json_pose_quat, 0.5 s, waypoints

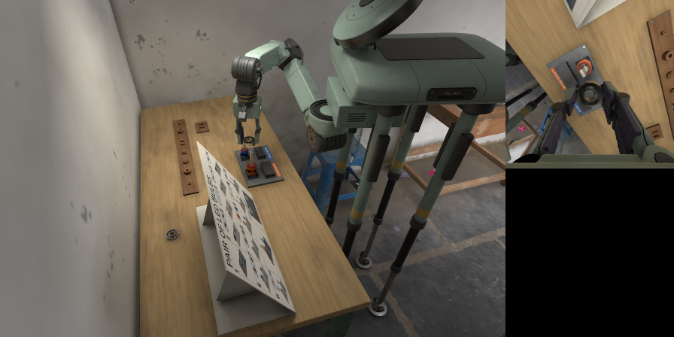R 496 25 1035, 0 -1 -100, 98 -20 1, 43. Base. Camera 456 909 1657, 3 -76 -65, -100 -1 -3
{"arm": {"position": [0.496, 0.025, 1.035], "rotation": [0.005, 0.773, 0.634, -0.002], "gripper": 0.043}, "base": [0.000, 0.000, 0.000]}

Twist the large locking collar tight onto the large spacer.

{"arm": {"position": [0.489, 0.057, 1.028], "rotation": [0.000, 0.769, 0.640, 0.000], "gripper": 0.033}}
